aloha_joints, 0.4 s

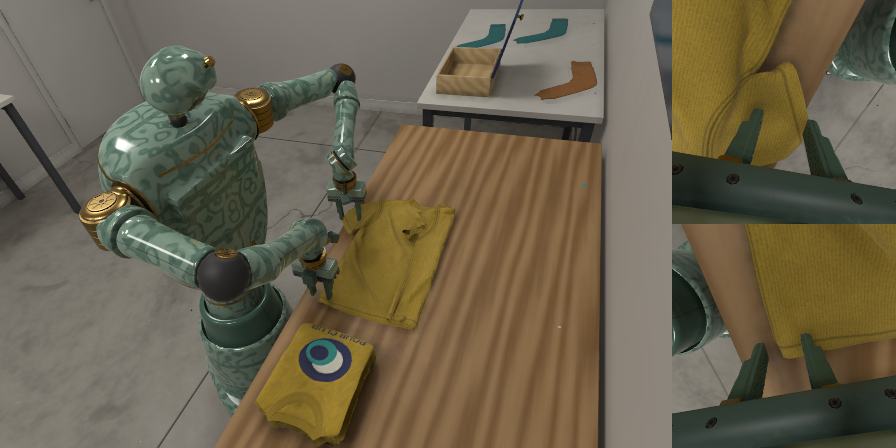R joints 98 7 -118 104 -119 75 -18, 374 2 29, 1 -1 -100, 99 12 1, 37. L joints 89 74 -116 136 -142 81 152, 300 301 31, 1 0 -100, -96 -29 -1, 44. Torso joints 309. Base. Camera 892 -578 947, -45 60 -66, 86 50 -13
[1.555, 1.295, -2.033, 2.382, -2.486, 1.416, 2.659, 0.40, 1.705, 0.119, -2.057, 1.812, -2.079, 1.306, -0.322, 0.33, 0.309, 0.000, 0.000, 0.000]

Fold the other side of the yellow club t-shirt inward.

[1.507, 1.271, -2.041, 2.350, -2.516, 1.373, 2.690, 0.40, 1.668, 0.111, -2.078, 1.784, -2.104, 1.282, -0.315, 0.34, 0.309, 0.000, 0.000, 0.000]
